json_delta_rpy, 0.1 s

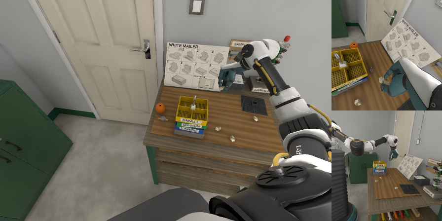R 463 -519 226, -15 20 -97, 99 4 -15, 10, tips 15 28 125, 15 61 126, 7 44 67, -10 42 60, -22 41 55. Base. Head -24 49. Camera 62 -38 694, 60 -26 -76, -41 -91 0

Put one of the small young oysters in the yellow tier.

{"arm": {"position": {"x": 7.3, "y": 9.3, "z": 0.6}, "rotation": {"roll": 0.3, "pitch": -0.6, "yaw": 0.9}, "grip": 0.00}}
